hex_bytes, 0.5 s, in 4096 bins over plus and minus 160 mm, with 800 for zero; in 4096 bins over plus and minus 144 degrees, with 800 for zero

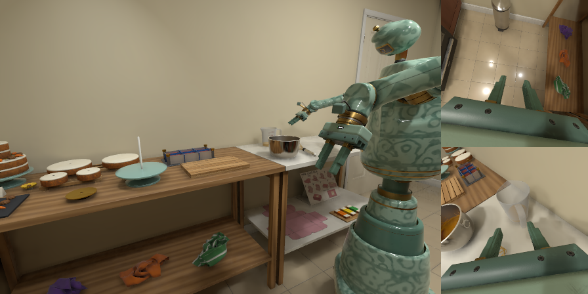R 543 189 1597, -80 60 5, 6 0 100, 52. L 280 183 524, -49 85 -19, -36 0 93, 36. Base. Camera 1222, -1 22 97, 100 3 0

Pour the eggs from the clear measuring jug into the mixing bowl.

6FB8CAA9780281B80285F800800800800800800AC7800800800
